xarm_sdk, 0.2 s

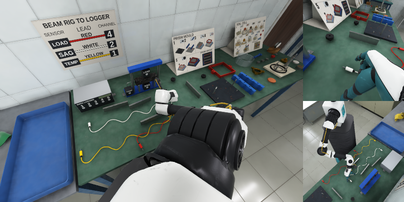R 266 -594 39, 38 -23 -90, -51 -86 0, 72, tips 15 -12 123, 15 105 124, 6 43 75, -10 40 66, -21 39 60. Base. Head -55 51. Camera 34 -68 703, 36 -51 -78, -82 -57 0
arm.set_servo_cartesian([266.3, -594.0, 39.1, 179.8, -26.0, -30.6])
arm.set_gripper_position(634)
arm.move_thumb(15.1, -12.3, 123.0)
arm.move_index(15.1, 105.4, 123.7)
arm.move_middle(6.1, 43.3, 74.5)
arm.move_ring(-9.8, 39.9, 66.0)
arm.move_little(-21.4, 38.6, 59.6)
base.move(0.0, 0.0, 0.0)
head.move(-54.9, 51.1)

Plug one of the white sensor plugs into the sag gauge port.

arm.set_servo_cartesian([252.4, -602.5, 40.8, 179.5, -28.1, -32.5])
arm.set_gripper_position(635)
arm.move_thumb(14.9, -12.0, 123.1)
arm.move_index(15.4, 105.7, 124.2)
arm.move_middle(6.2, 43.9, 74.9)
arm.move_little(-21.1, 38.8, 59.7)
base.move(-0.1, -0.1, 0.0)
head.move(-54.8, 51.1)
